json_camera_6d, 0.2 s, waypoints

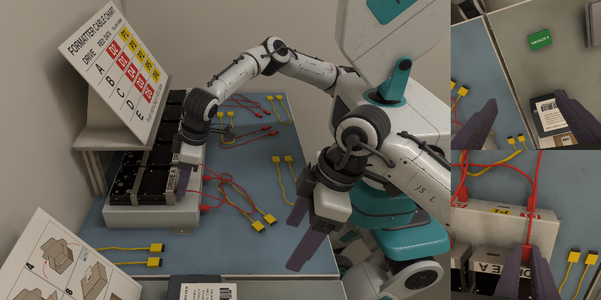R -115 101 907, -24 78 58, -1 60 -80, 14. L 127 168 632, -24 76 61, -15 59 -79, 90. Base. Camera 722, -1 -80 -60
{"right": {"position": [-0.115, 0.101, 0.907], "rotation": [0.971, 0.196, 0.136, -0.008, 0.598, -0.802], "gripper": 0.014}, "left": {"position": [0.127, 0.168, 0.632], "rotation": [0.958, 0.283, 0.033, -0.147, 0.590, -0.794], "gripper": 0.090}, "base": [0.000, 0.000, 0.000]}

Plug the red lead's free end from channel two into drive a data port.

{"right": {"position": [-0.111, 0.101, 0.907], "rotation": [0.967, 0.209, 0.143, -0.010, 0.594, -0.804], "gripper": 0.044}, "left": {"position": [0.126, 0.169, 0.632], "rotation": [0.958, 0.285, 0.026, -0.153, 0.589, -0.793], "gripper": 0.090}, "base": [0.000, 0.000, 0.000]}
